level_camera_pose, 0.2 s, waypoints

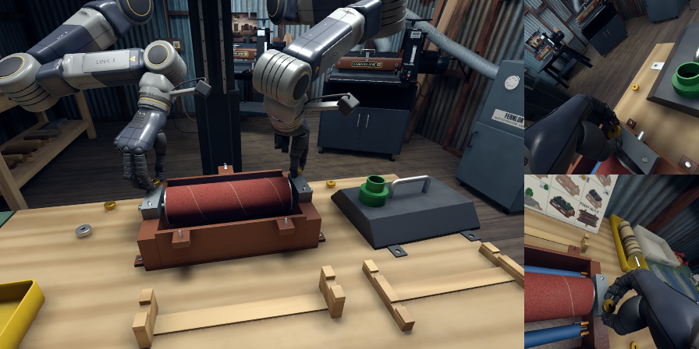R -220 278 481, 1 100 -1, -36 -1 -93, 18, tips 15 31 125, 24 64 126, 6 64 125, -10 43 56, -22 42 51. L 74 278 533, -1 100 0, -27 0 -96, 18, tips 16 -31 124, 24 -64 126, 6 -64 126, -10 -43 56, -22 -42 50. Base. Camera 397, 0 48 88, 100 0 0
R445569370501600499464499407018t500500500i500500500m500500500r500500500l500500500 L518570383499600500473500404018t500500500i500500500m500500500r500500500l500500500 B500500500

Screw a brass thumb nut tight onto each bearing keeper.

R445570370500600500482500402016t500499500i500501500m500501500l501499501 L518570383500600500492500400005t500501500i500499500m500500499r500501500l501501500
